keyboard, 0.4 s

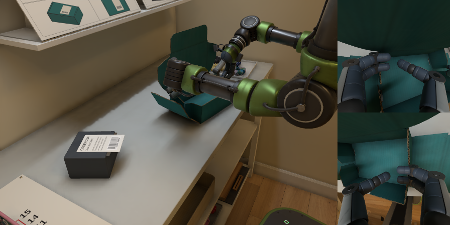R 181 440 965, -36 92 -12, 61 33 72, 12, tips 0 -15 130, 12 14 130, -12 13 130. L 25 428 880, -21 70 68, 82 -25 51, 13, tips 0 16 130, 12 -14 130, -12 -15 131. Base. Camera 1289, -2 51 86, 100 4 0

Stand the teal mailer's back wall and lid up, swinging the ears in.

R> a4 f5 s1 z2 middle 0 1 0 L> d3 r21 w2 z4 middle 0 0 -1
